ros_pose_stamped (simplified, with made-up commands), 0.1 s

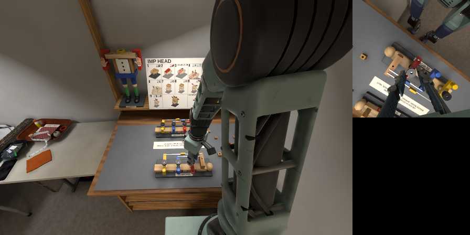R 343 44 989, -1 0 -100, -78 62 1, 33. Base. Camera 3 133 1587, 73 -2 -68, -2 -100 0
pose: {position: {x: 0.3432, y: 0.0445, z: 0.9886}, orientation: {x: 0.434, y: -0.901, z: -0.004, w: 0.003}}
gripper: {position: 0.0330}
base: {forward: 0.0000, left: 0.0000, turn_left: 0.000}

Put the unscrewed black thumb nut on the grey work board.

pose: {position: {x: 0.3431, y: 0.0446, z: 0.9844}, orientation: {x: 0.301, y: -0.954, z: -0.002, w: 0.003}}
